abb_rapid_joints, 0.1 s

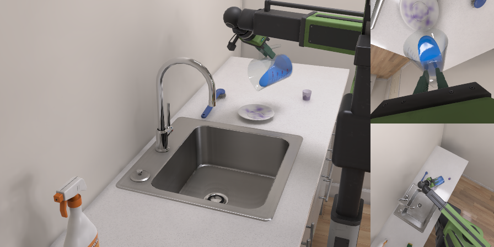R joints -76 152 -45 -103 103, 371 553 1165, 62 -39 -69, 53 85 0, 22. Torso joints 841. Camera -1402 166 1782, 82 35 -46, 38 -93 -2
MoveAbsJ [-76.0,151.5,-45.3,-103.0,102.8], vmax, fine, tool0;
g_MoveTo 21.9;
Set_torso [841.1];

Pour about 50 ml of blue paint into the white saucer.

MoveAbsJ [-76.7,154.8,-47.0,-104.0,102.7], vmax, fine, tool0;
g_MoveTo 0.3;
